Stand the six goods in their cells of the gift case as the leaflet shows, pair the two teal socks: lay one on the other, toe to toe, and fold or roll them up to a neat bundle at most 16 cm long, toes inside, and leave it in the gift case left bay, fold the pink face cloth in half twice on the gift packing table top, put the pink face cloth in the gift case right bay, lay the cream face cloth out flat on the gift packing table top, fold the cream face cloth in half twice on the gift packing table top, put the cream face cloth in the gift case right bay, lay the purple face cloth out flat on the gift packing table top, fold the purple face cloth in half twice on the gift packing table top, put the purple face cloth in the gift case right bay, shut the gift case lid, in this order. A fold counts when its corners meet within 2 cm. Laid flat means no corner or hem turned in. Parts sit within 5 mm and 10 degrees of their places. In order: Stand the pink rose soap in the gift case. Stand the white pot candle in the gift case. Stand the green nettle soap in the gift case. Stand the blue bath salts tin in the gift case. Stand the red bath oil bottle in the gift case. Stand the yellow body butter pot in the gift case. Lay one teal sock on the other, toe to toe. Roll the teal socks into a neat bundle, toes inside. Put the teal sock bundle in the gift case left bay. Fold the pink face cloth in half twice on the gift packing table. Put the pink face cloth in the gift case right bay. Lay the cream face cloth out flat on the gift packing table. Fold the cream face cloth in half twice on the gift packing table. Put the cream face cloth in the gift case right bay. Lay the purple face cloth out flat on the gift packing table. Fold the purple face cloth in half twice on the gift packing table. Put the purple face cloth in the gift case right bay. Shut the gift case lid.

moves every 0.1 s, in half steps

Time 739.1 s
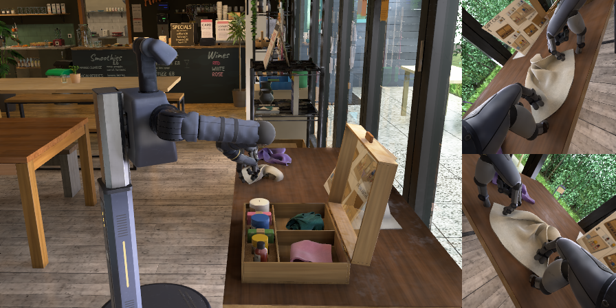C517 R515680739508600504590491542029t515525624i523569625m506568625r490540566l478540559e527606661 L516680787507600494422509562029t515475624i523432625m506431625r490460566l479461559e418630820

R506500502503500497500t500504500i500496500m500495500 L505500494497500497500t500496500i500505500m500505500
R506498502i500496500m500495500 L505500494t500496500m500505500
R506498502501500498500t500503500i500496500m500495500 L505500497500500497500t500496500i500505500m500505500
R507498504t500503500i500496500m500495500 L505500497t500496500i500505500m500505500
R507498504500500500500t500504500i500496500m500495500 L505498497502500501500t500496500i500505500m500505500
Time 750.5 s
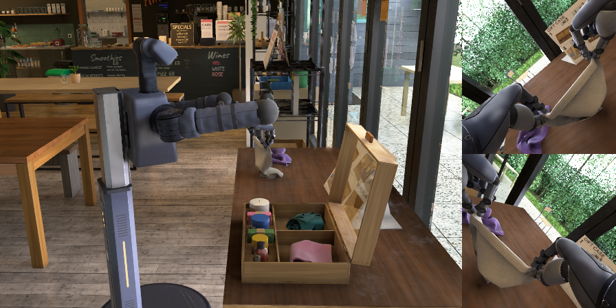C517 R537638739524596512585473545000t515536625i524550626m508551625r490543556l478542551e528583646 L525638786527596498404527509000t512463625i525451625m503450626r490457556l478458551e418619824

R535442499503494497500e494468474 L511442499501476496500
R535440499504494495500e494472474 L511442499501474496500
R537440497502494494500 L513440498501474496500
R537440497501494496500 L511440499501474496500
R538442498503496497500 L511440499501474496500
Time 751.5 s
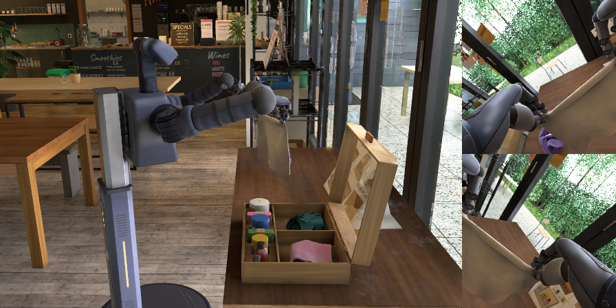C517 R553611739529594518579466551000t516536625i524551626m508551626r490543556l478542551e525571636 L531611786532594510411534471000t512463625i525450626m503450626r490457556l478458551e436609820

R507492498500500500500
L500498503
hold
hold
hold
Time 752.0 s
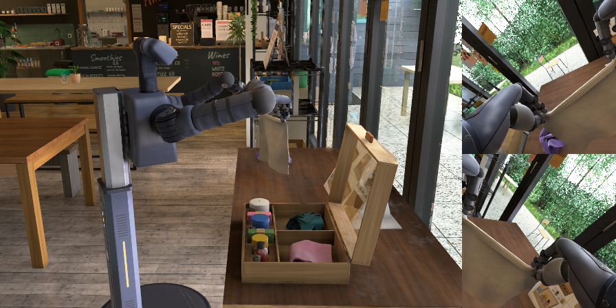C517 R554610739528594519579466551000t516536625i524551626m508551626r490543556l478542551e525571636 L531610786532594511411534469000t512463625i525450626m503450626r490457556l478458551e437609819

L497502503
hold
hold
hold
hold
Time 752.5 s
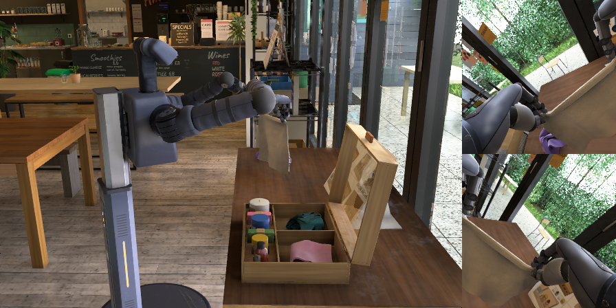C517 R554610739528594519579466551000t516536625i524551626m508551626r490543556l478542551e525571636 L531610786532594511411534469000t512463625i525450626m503450626r490457556l478458551e437609819

hold
hold
hold
hold
hold
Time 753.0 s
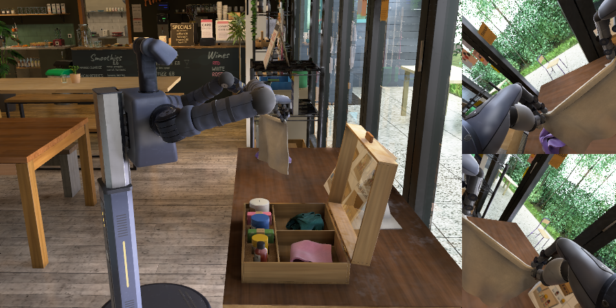C517 R554610739528594519579466551000t516536625i524551626m508551626r490543556l478542551e525571636 L531610786532594511411534469000t512463625i525450626m503450626r490457556l478458551e437609819

hold
hold
hold
hold
hold
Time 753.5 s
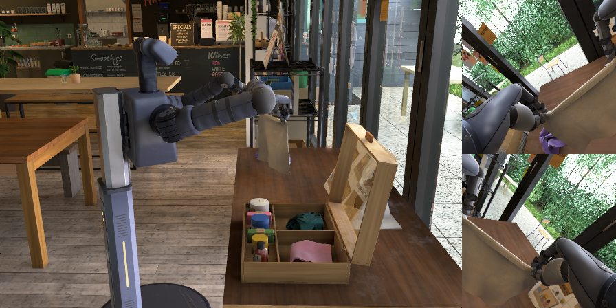C517 R554610739528594519579466551000t516536625i524551626m508551626r490543556l478542551e525571636 L531610786532594511411534469000t512463625i525450626m503450626r490457556l478458551e437609819

hold
hold
hold
hold
hold
hold
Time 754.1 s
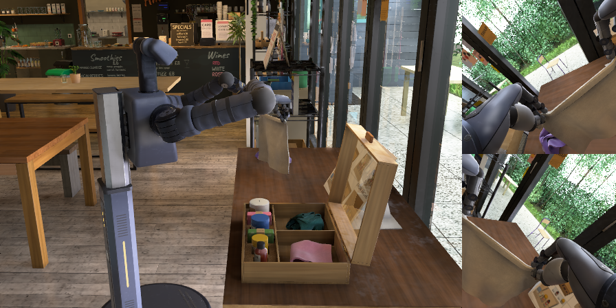C517 R554610739528594519579466551000t516536625i524551626m508551626r490543556l478542551e525571636 L531610786532594511411534469000t512463625i525450626m503450626r490457556l478458551e437609819

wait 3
B500500498
B500500489
B500500474
R504502493 L500502500 B500500459
L501500496 B500500447
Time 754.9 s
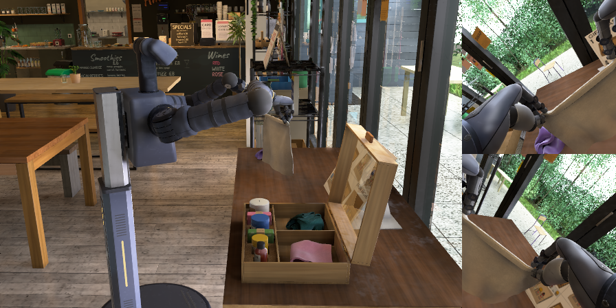C517 R556610732529594517581466547000t516536625i524551626m508551626r490543556l478542551e521571628 L536610780533594509410534474000t512463625i525450626m503450626r490457556l478458551e446609817

B500500437
R502502494 L500502500 B500500431
L499502502 B500500428
R500502496 L499502502 B500500429
B500500433
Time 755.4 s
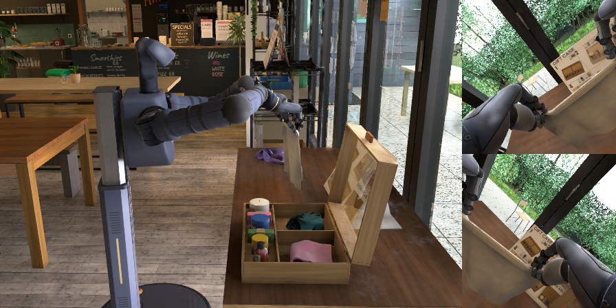C517 R562610689533594509591466523000t515536625i524551626m508551626r490543556l478542551e501571600 L555610740534594500406534499000t512463625i525450626m503450626r490457556l478458551e477609802

B500500440
B500500450
B500500463
R500502502 L498502508 B500500478
hold
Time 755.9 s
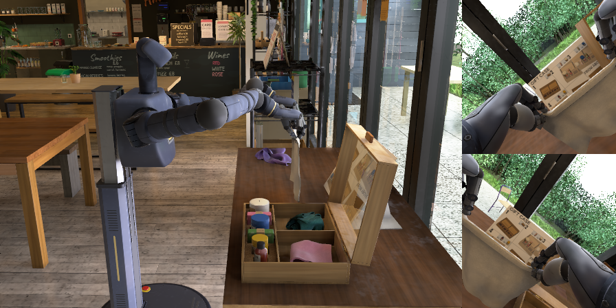C517 R560610662534594503594466508000t515536625i524550626m508551626r490543556l478542551e485571586 L562610714534594494407534515000t513463625i525450626m503450626r490457556l478458551e495609789

R499502504 L500502510
hold
hold
hold
R500500498500500500500 L500500498
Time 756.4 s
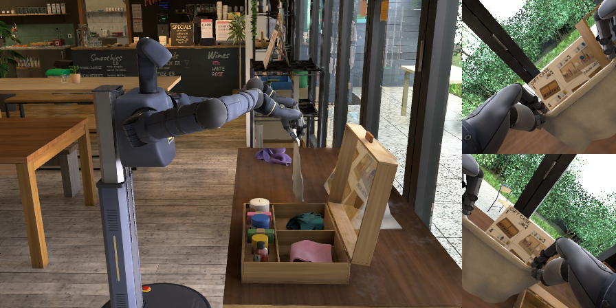C517 R559610663534594503594466508000t515536625i524550626m508551626r490543556l478542551e485571586 L562610715534594494407534515000t513463625i525450626m503450626r490457556l478458551e494609789

R500500500 L500500500
hold
hold
hold
hold
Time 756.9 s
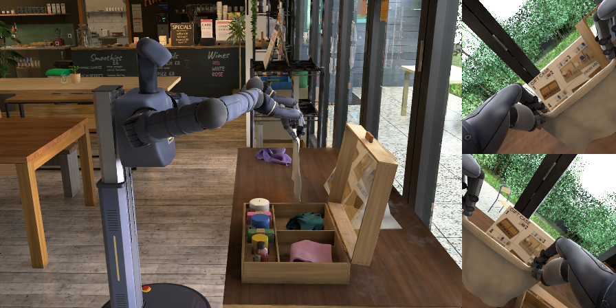C517 R560609663534594504594466508000t515536625i524550626m508551626r490543556l478542551e485571586 L562610715534594494407534515000t513463625i525450626m503450626r490457556l478458551e495609789

hold
hold
hold
hold
hold
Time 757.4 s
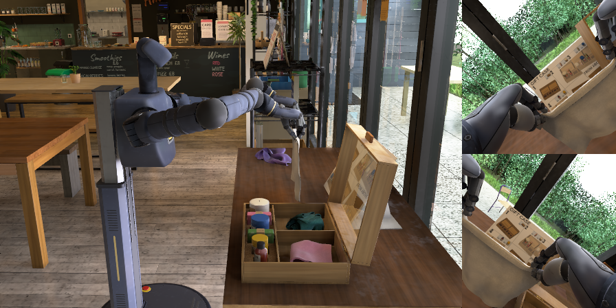C517 R560609663534594504594466508000t515536625i524550626m508551626r490543556l478542551e485571586 L562610715534594494407534515000t513463625i525450626m503450626r490457556l478458551e495609789

hold
hold
hold
hold
hold
